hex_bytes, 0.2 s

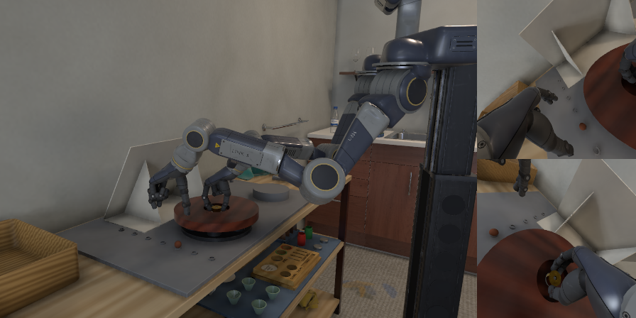R -66 375 1056, 0 100 0, -94 0 35, 26, tips 11 26 124, 24 67 125, 6 66 125, -9 40 58, -21 40 53. L -178 318 894, 0 100 0, 85 0 -53, 92, tips 15 7 124, 24 -101 126, 6 -101 125, -10 -40 66, -22 -39 60. Base. Camera 455, 0 20 98, 100 -1 0

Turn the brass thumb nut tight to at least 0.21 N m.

8038067FB809802817A9B7FD7D480180282E8027FF82B7FD80080080080080080080080080080080080008D800800800800800800800800800800800800800800800800800800
